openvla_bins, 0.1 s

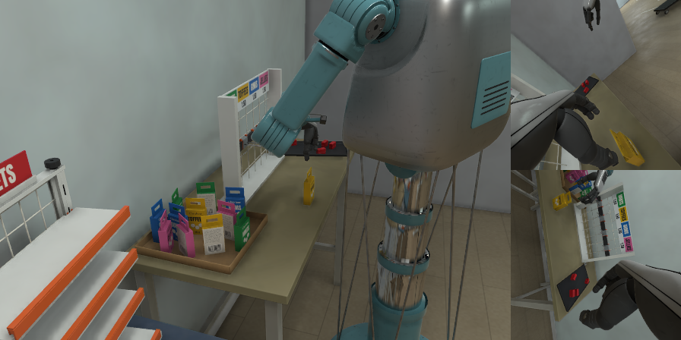R 534 -287 1638, -3 57 82, -100 2 -5, 24, tips 15 20 124, 15 74 126, 6 43 74. L 179 -61 1408, 8 91 40, -34 41 -85, 72, tips 16 -3 125, 24 -90 126, 7 -90 126. Base. Camera 703, -4 -91 -40

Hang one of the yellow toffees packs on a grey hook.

128 128 128 128 128 128 64 128 128 128 128 128 128 128 128 128 128 130 128 132 123 140 192 128 128 128 128 128 128 128 128 128 128 128 128
